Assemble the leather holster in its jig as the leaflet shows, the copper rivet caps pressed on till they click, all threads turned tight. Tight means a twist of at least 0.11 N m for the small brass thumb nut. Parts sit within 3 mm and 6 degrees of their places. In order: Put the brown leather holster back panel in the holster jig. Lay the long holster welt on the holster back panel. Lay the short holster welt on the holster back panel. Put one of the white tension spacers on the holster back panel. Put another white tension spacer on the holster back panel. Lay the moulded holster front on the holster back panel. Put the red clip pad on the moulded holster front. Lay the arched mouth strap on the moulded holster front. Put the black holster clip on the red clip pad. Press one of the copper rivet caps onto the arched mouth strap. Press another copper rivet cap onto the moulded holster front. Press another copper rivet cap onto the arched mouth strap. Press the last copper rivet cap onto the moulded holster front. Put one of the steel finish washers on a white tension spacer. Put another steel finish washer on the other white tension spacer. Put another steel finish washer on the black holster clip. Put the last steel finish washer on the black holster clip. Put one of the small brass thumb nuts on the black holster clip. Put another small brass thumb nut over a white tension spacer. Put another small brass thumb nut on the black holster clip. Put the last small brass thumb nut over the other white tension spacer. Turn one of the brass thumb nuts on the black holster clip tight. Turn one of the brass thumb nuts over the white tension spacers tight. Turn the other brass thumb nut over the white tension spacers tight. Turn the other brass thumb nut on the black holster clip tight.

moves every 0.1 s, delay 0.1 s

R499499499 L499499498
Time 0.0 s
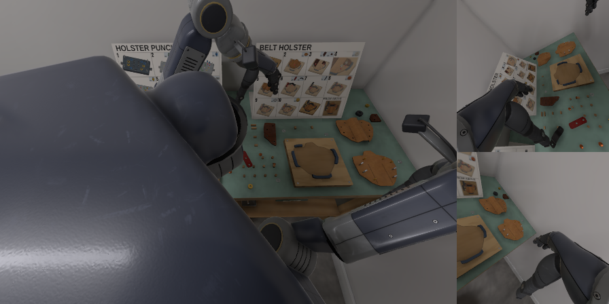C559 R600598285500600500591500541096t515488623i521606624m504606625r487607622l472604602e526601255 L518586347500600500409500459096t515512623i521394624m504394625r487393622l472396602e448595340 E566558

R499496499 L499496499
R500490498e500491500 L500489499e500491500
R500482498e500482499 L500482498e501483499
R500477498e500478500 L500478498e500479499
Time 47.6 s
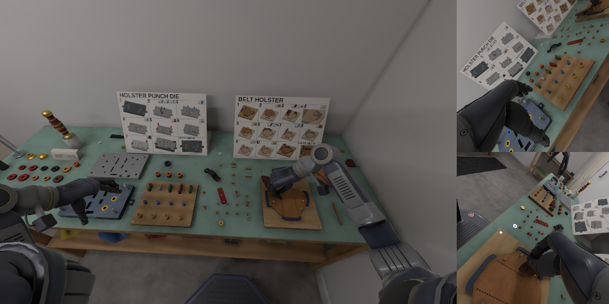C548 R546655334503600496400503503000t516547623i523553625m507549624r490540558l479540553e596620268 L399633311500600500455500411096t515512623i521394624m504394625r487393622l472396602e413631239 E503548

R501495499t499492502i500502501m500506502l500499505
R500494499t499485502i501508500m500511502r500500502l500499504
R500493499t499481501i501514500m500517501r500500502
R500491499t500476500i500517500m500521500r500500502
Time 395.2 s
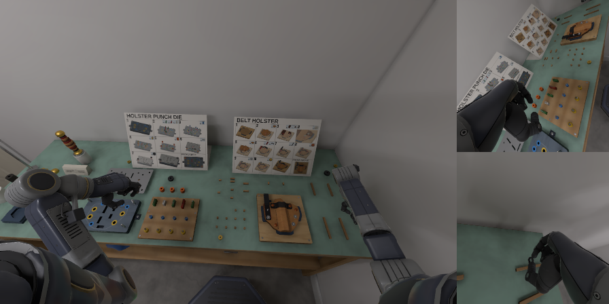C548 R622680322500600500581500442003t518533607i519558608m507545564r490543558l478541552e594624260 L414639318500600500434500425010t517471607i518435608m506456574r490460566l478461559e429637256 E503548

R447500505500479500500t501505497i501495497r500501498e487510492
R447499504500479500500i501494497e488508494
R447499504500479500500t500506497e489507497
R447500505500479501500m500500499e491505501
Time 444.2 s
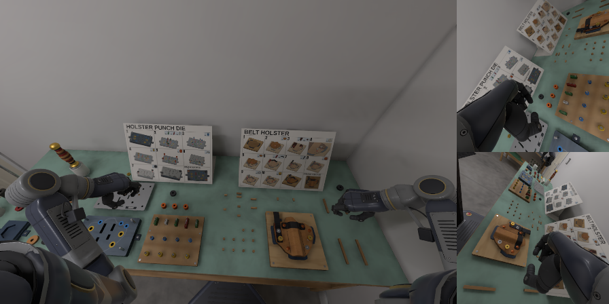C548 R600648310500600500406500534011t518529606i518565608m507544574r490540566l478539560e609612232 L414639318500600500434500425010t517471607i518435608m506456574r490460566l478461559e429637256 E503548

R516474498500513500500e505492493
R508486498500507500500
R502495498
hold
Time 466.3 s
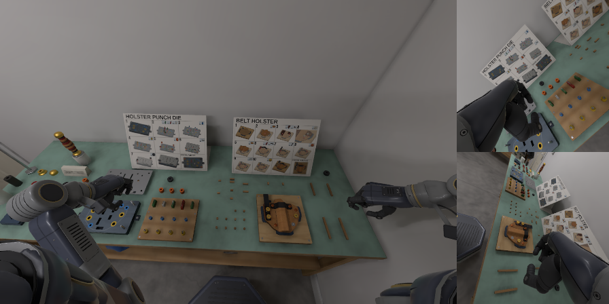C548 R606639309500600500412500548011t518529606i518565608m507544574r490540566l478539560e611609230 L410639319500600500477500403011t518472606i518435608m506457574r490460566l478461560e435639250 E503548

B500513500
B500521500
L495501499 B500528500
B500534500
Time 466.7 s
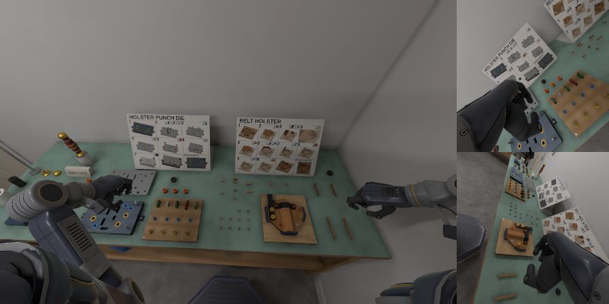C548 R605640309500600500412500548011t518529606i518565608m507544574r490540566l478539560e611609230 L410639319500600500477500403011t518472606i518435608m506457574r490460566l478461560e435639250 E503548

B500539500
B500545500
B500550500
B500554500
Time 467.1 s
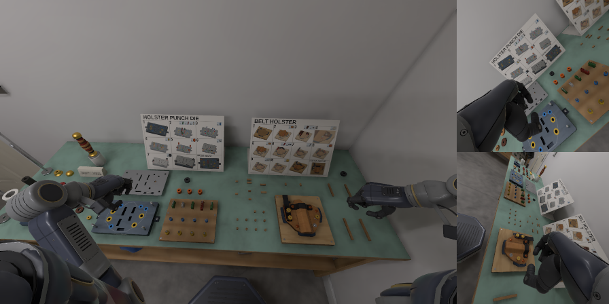C548 R605640309500600500412500548011t518529606i518565608m507544574r490540566l478539560e613609230 L410639319500600500477500403011t518472606i518435608m506457574r490460566l478461560e437639250 E503548

B500559500
B500562500
B500565500
B501567500
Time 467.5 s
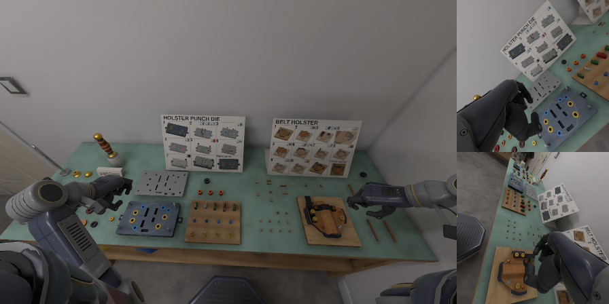C548 R605639309500600500412500548011t518529606i518565608m507544574r490540566l478539560e615609230 L410639319500600500477500403011t518472606i518435608m506457574r490460566l478461560e439639250 E503548

B501569500
B500569500
B500569500
B500568500
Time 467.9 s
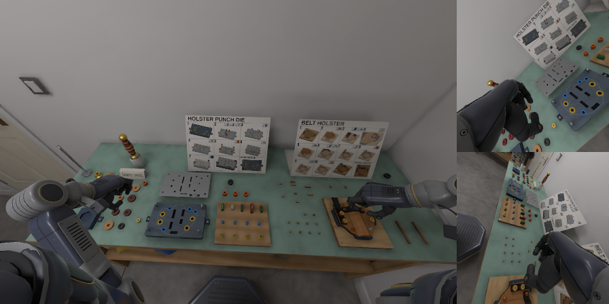C548 R606639309500600500412500548011t518529606i518565608m507544574r490540566l478539560e615609229 L410639319500600500477500403011t518472606i518435608m506457574r490460566l478461560e439639250 E503548

B500567500
B500565501
B500562501
B500558500
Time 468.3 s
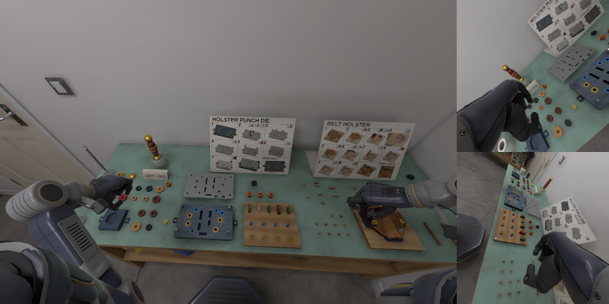C548 R606639309500600500412500548011t518529606i518565608m507544574r490540566l478539560e615609230 L411639319500600500477500403011t518472606i518435608m506457574r490460566l478461560e439639250 E503548

B500554500
B500549500
B500544500
B500539500
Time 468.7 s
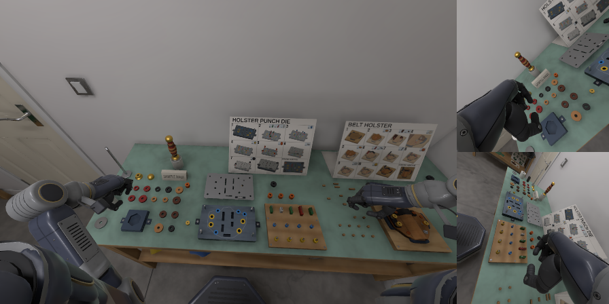C548 R606639309500600500412500548011t518529606i518565608m507544574r490540566l478539560e615609230 L411639319500600500477500403011t518472606i518435608m506457574r490460566l478461560e439639250 E503548

B500533500
B500527500
B500520500
B500513500
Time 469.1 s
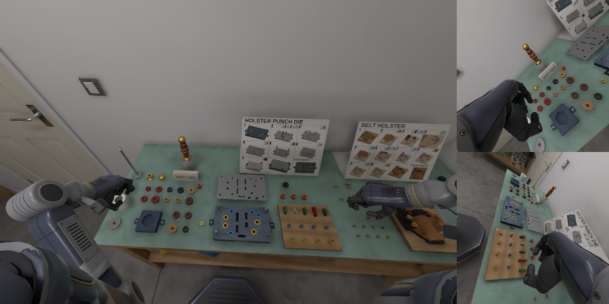C548 R606639309500600500412500548011t518529606i518565608m507544574r490540566l478539560e613609230 L411639319500600500477500403011t518472606i518435608m506457574r490460566l478461560e438639250 E503548

B500506500
hold
hold
hold
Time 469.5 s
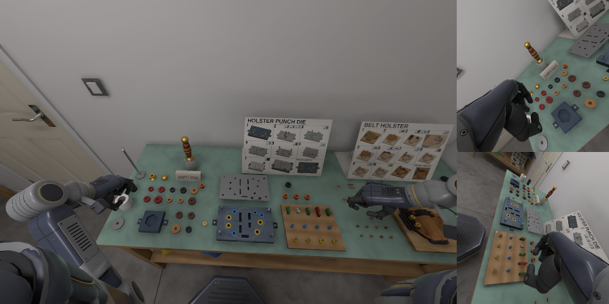C548 R606639309500600500412500548011t518529606i518565608m507544574r490540566l478539560e612609230 L411639319500600500477500403011t518472606i518435608m506457574r490460566l478461560e436639250 E503548

hold
hold
R485503500500497500500t499497500i499503500
R472507500500493500500
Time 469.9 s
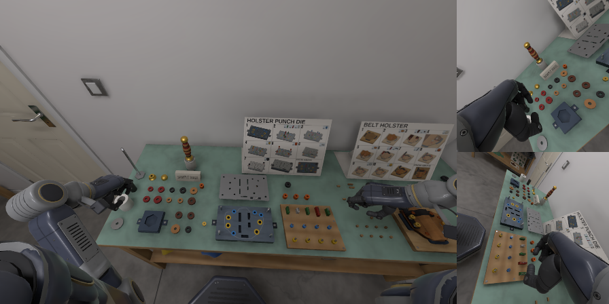C548 R605640309500600500412500548011t518529606i518565608m507544574r490540566l478539560e611609230 L410639319500600500477500403011t518472606i518435608m506457574r490460566l478461560e435639250 E503548

R461511501500490500500
R453513502500487500500i500501500e493510507
R449514502501487500500e493510509
R449514501501488500500e492511510
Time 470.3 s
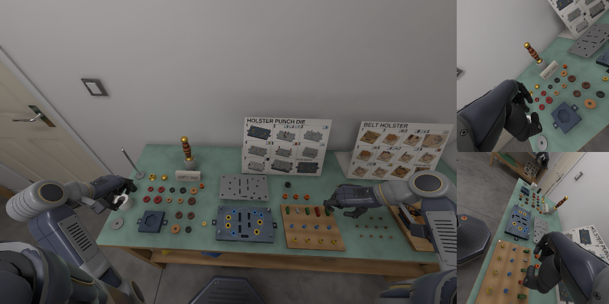C548 R587645310500600500405500532015t517526606i517568608m507544574r490540566l478539560e608613232 L410639319500600500477500403011t518472606i518435608m506457574r490460566l478461560e435639250 E503548

R449514501500488500500
R450514501500488500500
R450514501500488500500
R450514501500487500500
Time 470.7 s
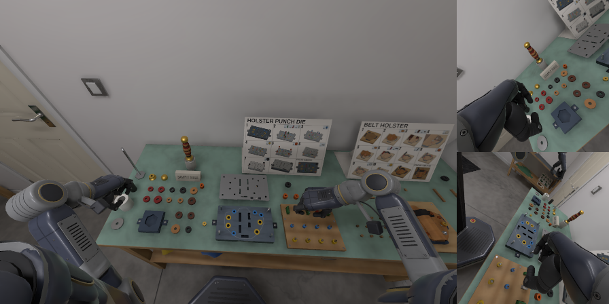C548 R564652311501600500401501514015t517526606i517568608m507544574r490540566l478539560e605618238 L410639319500600500477500403011t518472606i518435608m506457574r490460566l478461560e435639250 E503548

R450514501500487500500e493506525
R450514501501487501500e493504527
R450514501501487501500
R450514501500486500500
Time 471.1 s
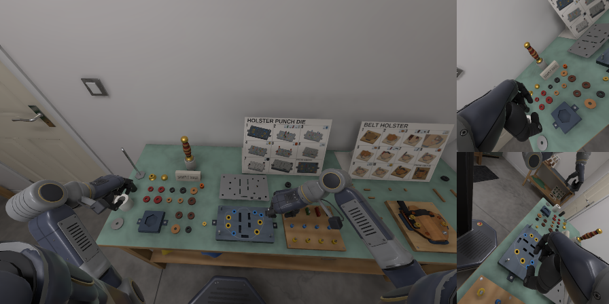C548 R542658312501600500400501493015t517526606i517568608m507544574r490540566l478539560e601621249 L411639319500600500477500403011t518472606i518435608m506457574r490460566l478461560e436639250 E503548

R450514502500486500500
R450514503501486501500
R450514502501486501500
R450514502501486501500e476497541
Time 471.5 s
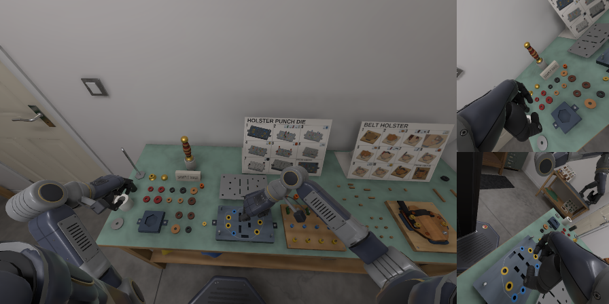C548 R519665313501600500404501472015t517526606i517568608m507544574r490540566l478539560e594623265 L411639319500600500477500403011t518472606i518435608m506457574r490460566l478461560e436639250 E503548

R451514503500486501500e473494542
R451514504500486501500e466492541
R451514505501486501500
R451515506501486501500
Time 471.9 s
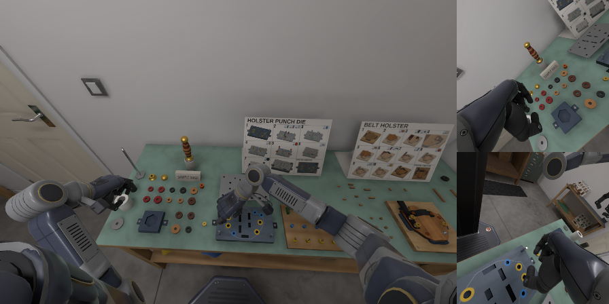C548 R497672314501600499413500451015t517526606i517568608m507544574r490540566l478539560e581620283 L411639319500600500477500403011t518472606i518435608m506457574r490460566l478461560e436639250 E503548

R452515506501484501500
R455514506501484501500
R463511506501487501500
R473507504501490501500
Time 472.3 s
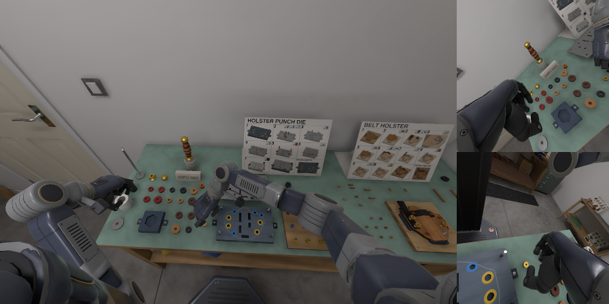C548 R477679317501600500427500432015t517526606i517568608m507544574r490540566l478539560e559616297 L411639319500600500477500403011t518472606i518435608m506457574r490460566l478461560e436639250 E503548

R487502502
R497500500
hold
R502499499500500500500
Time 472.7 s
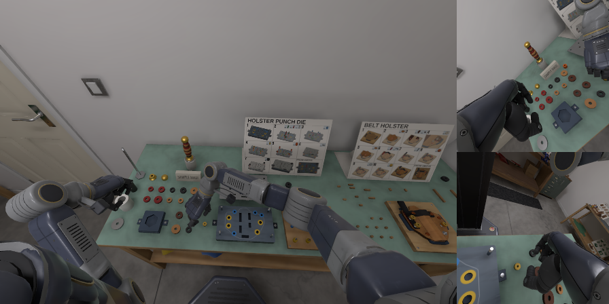C548 R471680318500600500431500427015t517526606i517568608m507544574r490540566l478539560e549613300 L411639319500600500477500403011t518472606i518435608m506457574r490460566l478461560e436639250 E503548

hold
hold
hold
hold
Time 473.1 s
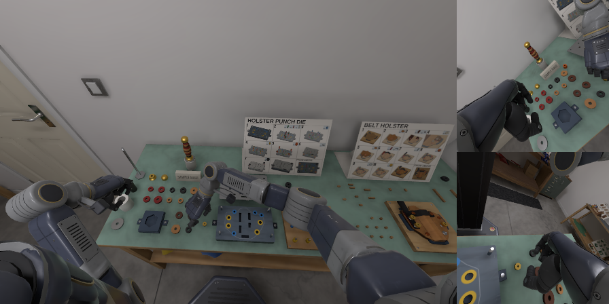C548 R471680318501600500431500427015t517526606i517568608m507544574r490540566l478539560e549613300 L411639319500600500477500403011t518472606i518435608m506457574r490460566l478461560e436639250 E503548

R502499499
R503499499
hold
hold
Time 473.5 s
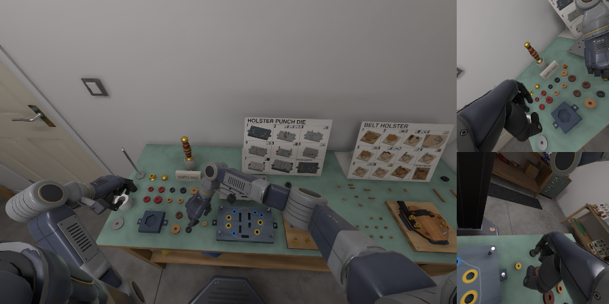C548 R472680318501600500431500427015t517526606i517568608m507544574r490540566l478539560e549613300 L411639319500600500477500403011t518472606i518435608m506457574r490460566l478461560e436639250 E503548

R501499499
hold
R502504499
R503514500
R503524500e493502498
R503529499
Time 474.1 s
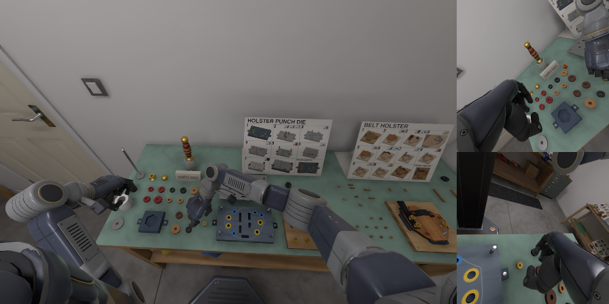C548 R472683318501600500431500427015t517526606i517568608m507544574r490540566l478539560e549613299 L411639319500600500477500403011t518472606i518435608m506457574r490460566l478461560e436639250 E503548

R502527499
R501521499
R501515499
R501510499
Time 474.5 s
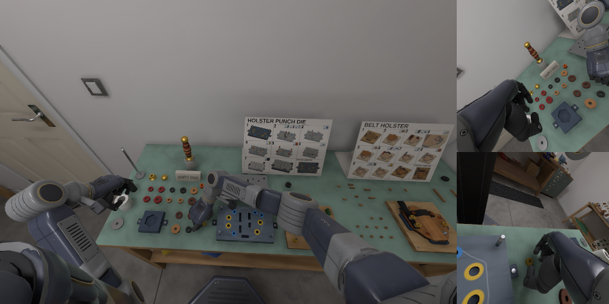C548 R473694318501600500431500427015t517526606i517568608m507544574r490540566l478539560e544615297 L411639319500600500477500403011t518472606i518435608m506457574r490460566l478461560e436639250 E503548

R501505499
R501502499
hold
hold
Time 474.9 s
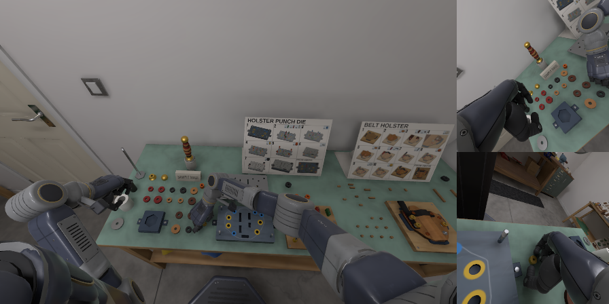C548 R473698318501600500431500427015t517526606i517568608m507544574r490540566l478539560e542615297 L411639319500600500477500403011t518472606i518435608m506457574r490460566l478461560e436639250 E503548

Rt501505500i501495500
hold
Ri500495500
Rt500502500i500495500
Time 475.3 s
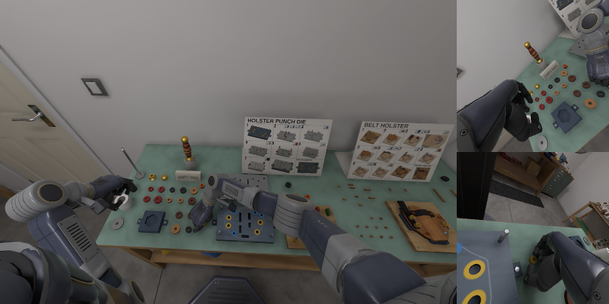C548 R473698318501600500431500427009t518530606i518564608m507544574r490540566l478539560e542615297 L411639319500600500477500403011t518472606i518435608m506457574r490460566l478461560e436639250 E503548

Ri500495500
Rt500502500i501495500
Rt500499500i500499500
Rt500501499i500498498m500500499r500500499l501500499
Rt500504498i501496497m500500497r500500497l501500497
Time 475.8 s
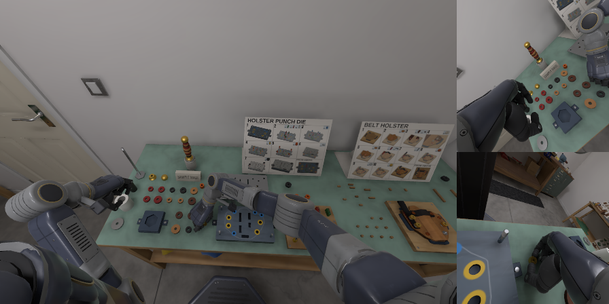C548 R473698318501600500431500427006t518531606i518560608m507544574r490540566l478539560e542615297 L411639319500600500477500403011t518472606i518435608m506457574r490460566l478461560e436639250 E503548

Rt500506498i501495497
Rt500506498i501494498m500500497r500500497l501500497
Ri501493497m500500497r500500497l501501497
Rm500500497
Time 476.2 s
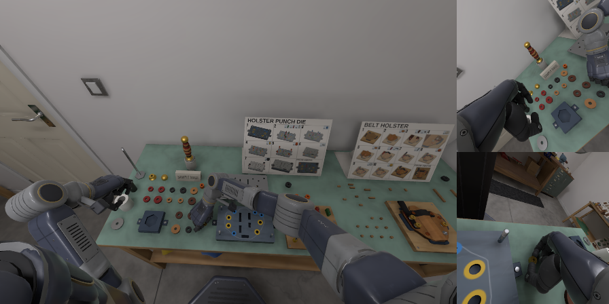C548 R473698318501600500431500427004t518532606i518560608m507544571r490540562l479539557e542615297 L411639319500600500477500403011t518472606i518435608m506457574r490460566l478461560e436639250 E503548

Rm500500497r500500497l500500498
R501498499m500500497l500500498
R501494499m500500497r500501497l500500498
R501491499
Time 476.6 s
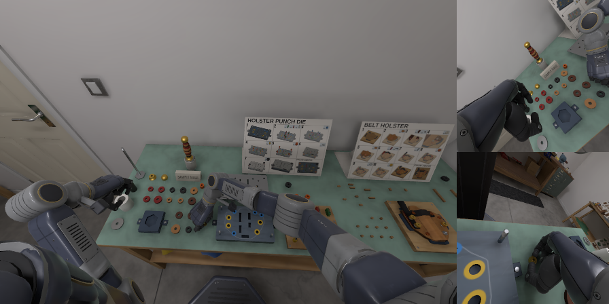C548 R473697318501600500431500427004t518533606i518560608m507544567r490540559l479539553e542615297 L411639319500600500477500403011t518472606i518435608m506457574r490460566l478461560e436639250 E503548

R501490499m500500497l500501499
R501485499
R501475499m500501498r499501499l500501499
R501469499e514493507
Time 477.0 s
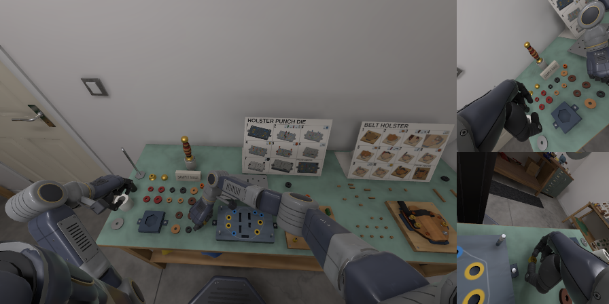C548 R473693318501600500431500427004t518533606i518560608m507544563r490541557l479540552e545615297 L411639319500600500477500403011t518472606i518435608m506457574r490460566l478461560e436639250 E503548

R501469499e512492508
R501476498r500502499l500501499e507494505
R501489498
hold
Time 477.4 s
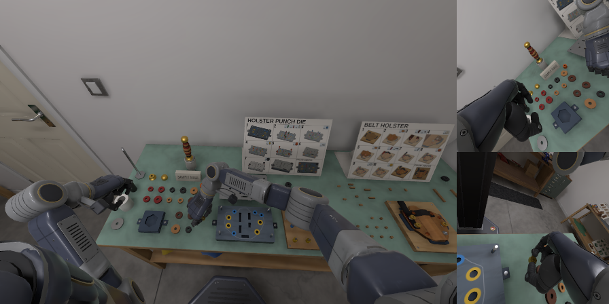C548 R473681318501600500431501427005t518533606i518560608m507545562r490542556l478541551e551613300 L411639319500600500477500403011t518472606i518435608m506457574r490460566l478461560e436639250 E503548

hold
R501499499
R503498504500503500500
R508496514500509500500
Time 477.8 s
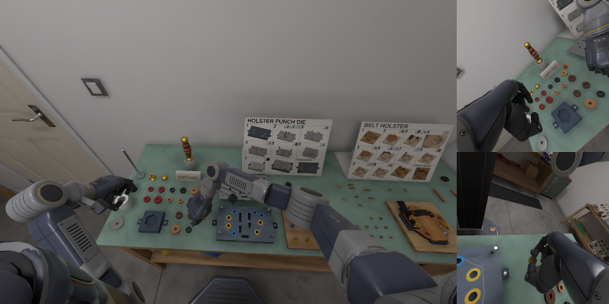C548 R473680318501600500431500427005t518533606i518560608m507545562r490543556l478542550e551612300 L411639319500600500477500403011t518472606i518435608m506457574r490460566l478461560e436639250 E503548

R514494523500516501500
R518493530500521501500
R519493530500522500500
R515494525501518500500
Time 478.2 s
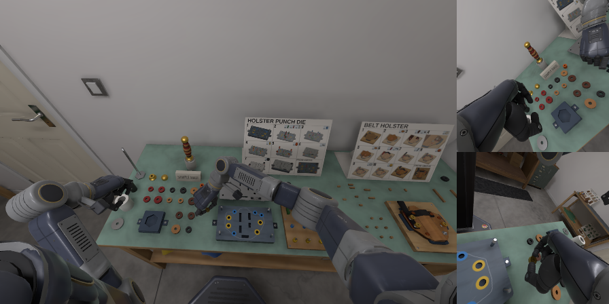C548 R478678328500600500417500444005t518533606i518560608m507545562r490543556l478542550e557613299 L411639319500600500477500403011t518472606i518435608m506457574r490460566l478461560e436639250 E503548

R510496516501512500500e510498501
R505498506
hold
R500499499500500500500
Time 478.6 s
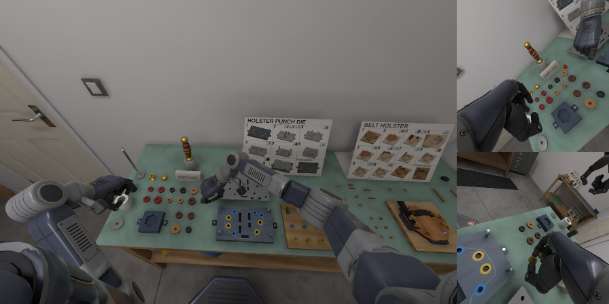C548 R482676336500600500408500461005t518533606i518560608m507545562r490543556l478542550e561613299 L411639319500600500477500403011t518472606i518435608m506457574r490460566l478461560e436639250 E503548

hold
B500498500
B499494500
B498487500
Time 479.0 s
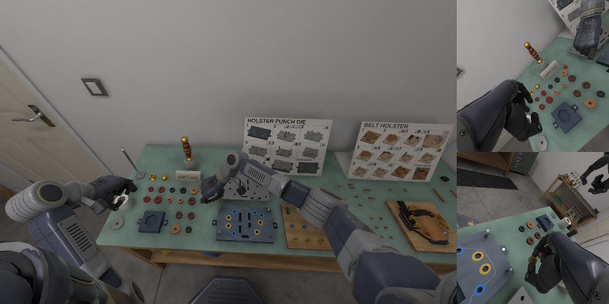C548 R482676336500600500408500461005t518533606i518560608m507545562r490543556l478542550e561613299 L411639319500600500477500403011t518472606i518435608m506457574r490460566l478461560e436639250 E503548

B496478500
R504499498 B495470500
B494464500
B494458499
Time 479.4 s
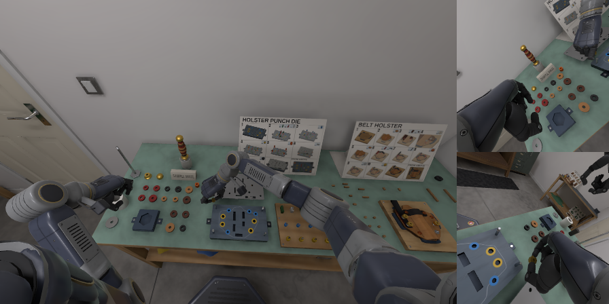C548 R483676336500600500408500461005t518533606i518560608m507545562r490543556l478542550e563613299 L412639319500600500477500403011t518472606i518435608m506457574r490460566l478461560e438639249 E503548

B493452499
B492447500
B491443500
B490439500
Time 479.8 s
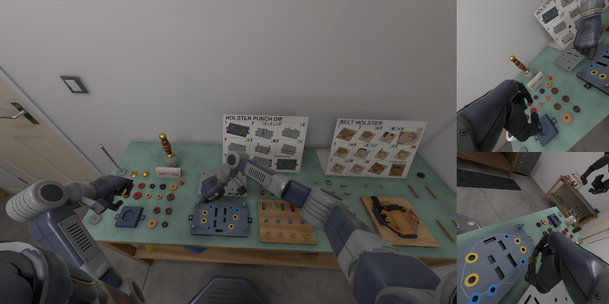C548 R483676336500600500408500461005t518533606i518560608m507545562r490543556l478542550e562613299 L411639319500600500477500403011t518472606i518435608m506457574r490460566l478461560e437639250 E503548

B489436500
B489433500
B489431499
B490431499
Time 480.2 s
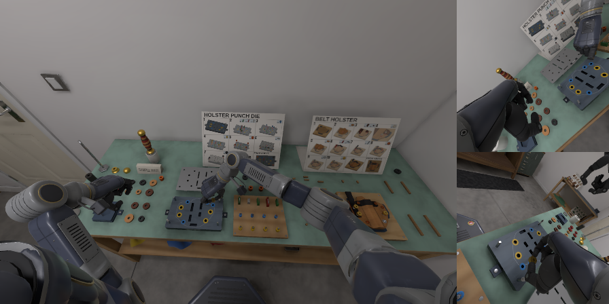C548 R482676336500600500408500461005t518533606i518560608m507545562r490543556l478542550e562613299 L411639319500600500477500403011t518472606i518435608m506457574r490460566l478461560e436639250 E503548

B490432500
B489433500
B489435500
B490438500
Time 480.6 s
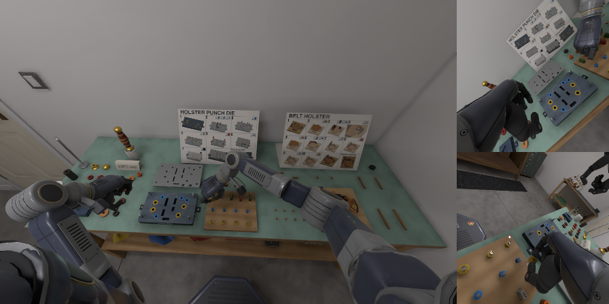C548 R482676336500600500408500461005t518533606i518560608m507545562r490543556l478542550e561613299 L410639319500600500477500403011t518472606i518435608m506457574r490460566l478461560e436639250 E503548

B491442500
B492446499
B492451499
B493456500
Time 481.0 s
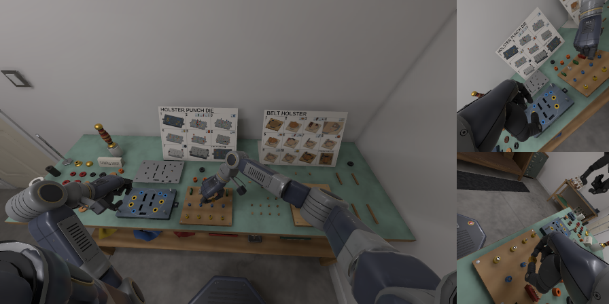C548 R482676336500600500408500461005t518533606i518560608m507545562r490543556l478542550e560613300 L410639319500600500477500403011t518472606i518435608m506457574r490460566l478461560e435639250 E503548

B494463500
B495470500
B496477500
B498484500
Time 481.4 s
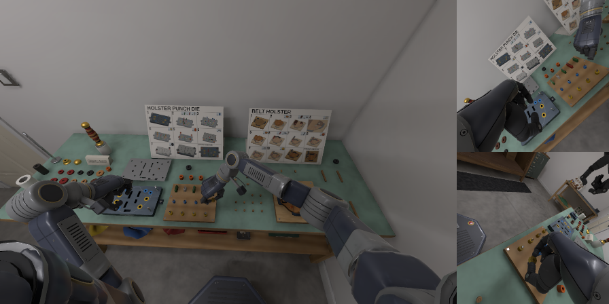C548 R482676336500600500408500461005t518533606i518560608m507545562r490543556l478542550e560613299 L410639319500600500477500403011t518472606i518435608m506457574r490460566l478461560e435639250 E503548

B499492500
hold
hold
hold
